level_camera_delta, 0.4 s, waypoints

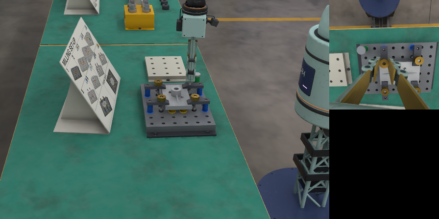R 124 790 1627, 0 100 0, -6 0 -100, 28. Camera 904, 2 50 86, 100 -3 0

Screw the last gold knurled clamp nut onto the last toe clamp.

R500507500500501500472
